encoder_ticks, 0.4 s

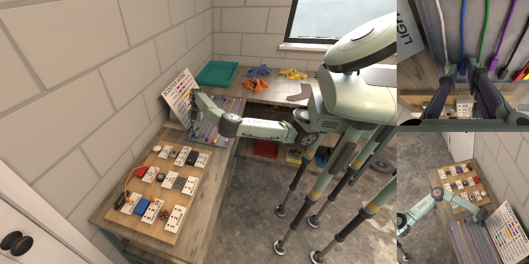R joints -28 103 96 80 88 102 39, 804 -43 31, -1 34 -94, -100 -1 0, 20. Torso joints 584. Base. Camera 439 808 812, 28 -71 -64, -94 -33 -5
1732,3218,3142,2961,3054,3206,2493,20,584,0,0,2048

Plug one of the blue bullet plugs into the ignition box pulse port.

1731,3216,3143,2962,3055,3205,2492,7,584,0,0,2048
